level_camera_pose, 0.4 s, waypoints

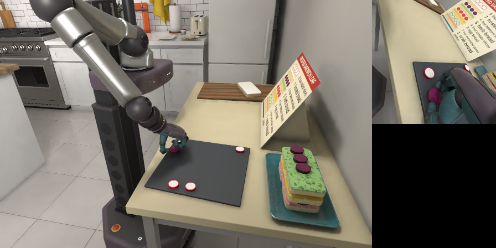R -63 509 742, 0 100 0, 87 0 49, 19, tips 16 23 106, 17 70 108, 6 43 72, -10 40 64, -22 39 58. Base. Camera 522, -2 47 88, 100 4 0
R484627435500600500587500549019t500500500i500500500m500500500r500500500l500500500 B500500500

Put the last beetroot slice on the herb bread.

R498613425500600500591500540019i500499499m500500501r501500499l501500501 B500499500
